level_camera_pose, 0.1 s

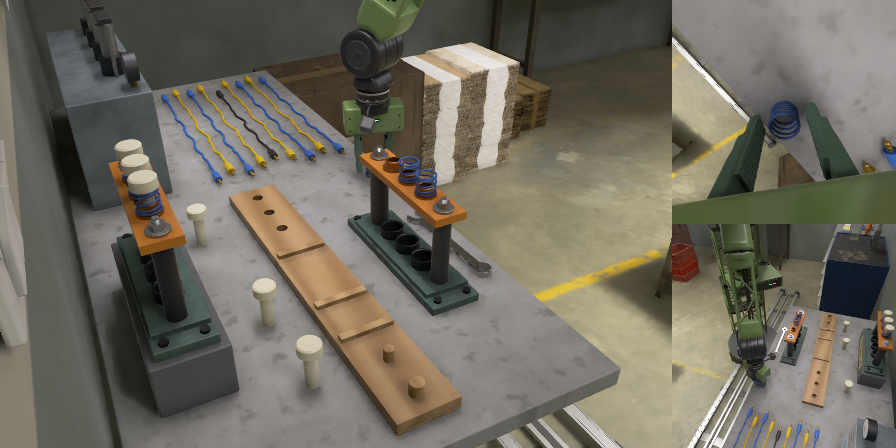R 52 585 1136, 0 100 0, -100 0 -9, 46. Base. Camera 600, -2 53 85, 100 4 0
R513646534500600500400500491046 B500500500

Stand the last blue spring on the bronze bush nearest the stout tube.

R513647534500600500400500491023
